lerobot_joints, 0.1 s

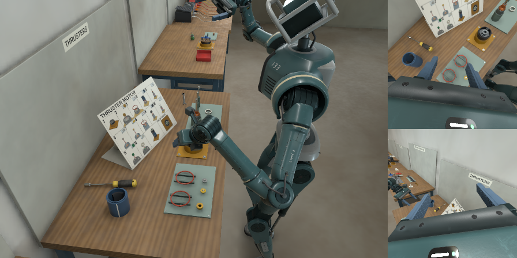R joints 75 65 -22 130 -94 56 4, 405 -164 655, 73 68 -7, 65 -64 41, 110. L joints 12 45 9 123 -106 91 -37, 432 275 292, 44 -48 -75, -86 -47 -20, 68. Torso joints 479. Base. Camera 290 1103 990, 10 -79 -60, -99 -13 0
{"right_j1.pos": 74.6, "right_j2.pos": 65.0, "right_j3.pos": -22.2, "right_j4.pos": 130.2, "right_j5.pos": -94.3, "right_j6.pos": 55.7, "right_j7.pos": 4.2, "right_grip.pos": 100, "left_j1.pos": 11.6, "left_j2.pos": 45.3, "left_j3.pos": 9.1, "left_j4.pos": 123.2, "left_j5.pos": -105.8, "left_j6.pos": 91.0, "left_j7.pos": -36.7, "left_grip.pos": 62, "t1.pos": 478.7, "forward.pos": 0.0, "left.pos": 0.0, "turn_left.pos": 0.0}

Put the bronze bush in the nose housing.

{"right_j1.pos": 74.6, "right_j2.pos": 65.1, "right_j3.pos": -22.1, "right_j4.pos": 130.2, "right_j5.pos": -94.3, "right_j6.pos": 55.6, "right_j7.pos": 4.2, "right_grip.pos": 100, "left_j1.pos": 8.7, "left_j2.pos": 46.9, "left_j3.pos": 4.3, "left_j4.pos": 121.5, "left_j5.pos": -110.8, "left_j6.pos": 92.2, "left_j7.pos": -37.7, "left_grip.pos": 53, "t1.pos": 478.7, "forward.pos": -0.3, "left.pos": 0.1, "turn_left.pos": 0.0}
